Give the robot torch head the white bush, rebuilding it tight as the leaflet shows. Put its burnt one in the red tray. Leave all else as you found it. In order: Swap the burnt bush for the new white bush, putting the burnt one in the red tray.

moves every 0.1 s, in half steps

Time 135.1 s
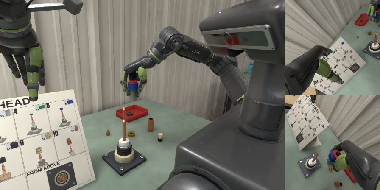C518 R495545392491599492404493526017t515528624i523558624m505563625r490543556l478541551e586520426 L443529342500600500541500409096t515512623i521394624m504394625r487393622l472396602e452512250

R521530523500504500500
R517538520500506500500t498514496m501488495
R514542516500506500500e521516507
R512544513502506500500e519514506
R512544511500506500500e517516506
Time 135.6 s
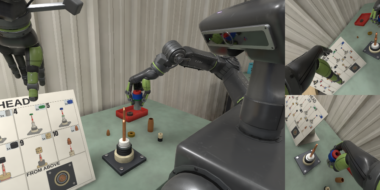C518 R498555396490599492405493531018t514528624i523558624m506563625r490543556l478541551e593526429 L443529342500600500541500409096t515512623i521394624m504394625r487393622l472396602e452512250

R512546511500506500500
R512544513
R512546513500504500500
R512544513500506500500t500515496
R510544511500506500500
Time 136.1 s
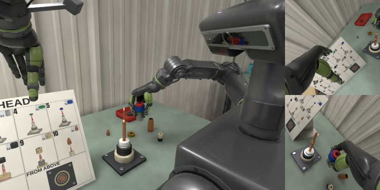C518 R501569400490599493407493536018t514528624i523558624m507563625r490543556l478541551e596532431 L443529342500600500541500409096t515512623i521394624m504394625r487393622l472396602e452512250

R510546513500506500500
R512546513500506500500
R512546513500506500500
R512544511500506500500
R509544509502506500500e508514503
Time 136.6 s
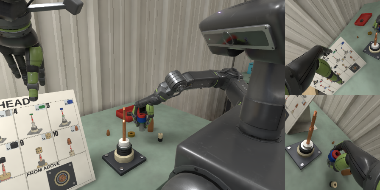C518 R503581403490599493409493540018t514528624i523558624m507563625r490543556l478541551e599538432 L443529342500600500541500409096t515512623i521394624m504394625r487393622l472396602e452512250

R507542509
R507540505500502500500
R506540503500502500500
R504536501t501515496i500499500m499488494
R502534500
